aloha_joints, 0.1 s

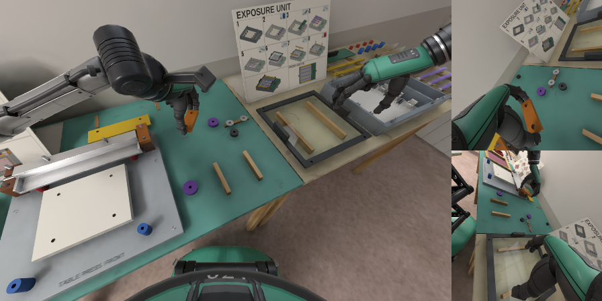R joints 82 77 -65 93 118 -80 -60, 481 -338 159, 1 0 -100, 26 97 0, 82, tips 15 -2 124, 24 95 125, 7 95 125, -10 40 66, -21 39 59. L joints 72 50 -61 129 49 -88 60, 462 97 135, 0 -2 -100, -99 17 0, 70, tips 15 -3 124, 23 -88 125, 6 -89 125, -10 -43 56, -22 -42 51. Torso joints 221. Base. Head 0 46. Camera 144 0 440, 57 0 -82, 0 -100 0
[1.263, 0.870, -1.063, 2.258, 0.862, -1.542, 1.052, 0.73, 0.015, -0.003, 0.124, 0.023, -0.088, 0.125, 0.006, -0.089, 0.125, -0.010, -0.043, 0.056, -0.022, -0.042, 0.051, 1.430, 1.339, -1.127, 1.624, 2.066, -1.394, -1.048, 0.85, 0.015, -0.002, 0.124, 0.024, 0.095, 0.125, 0.007, 0.095, 0.125, -0.010, 0.040, 0.066, -0.021, 0.039, 0.059, 0.221, 0.000, 0.000, 0.000, 0.001, 0.808]

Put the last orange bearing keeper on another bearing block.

[1.276, 0.863, -1.056, 2.266, 0.837, -1.646, 1.165, 0.57, 0.015, -0.012, 0.125, 0.023, -0.084, 0.125, 0.006, -0.084, 0.125, -0.010, -0.043, 0.056, -0.022, -0.042, 0.051, 1.429, 1.339, -1.127, 1.624, 2.066, -1.394, -1.049, 0.85, 0.015, -0.002, 0.124, 0.024, 0.095, 0.125, 0.007, 0.095, 0.125, -0.010, 0.041, 0.065, -0.021, 0.039, 0.059, 0.221, 0.000, 0.000, 0.000, 0.001, 0.807]
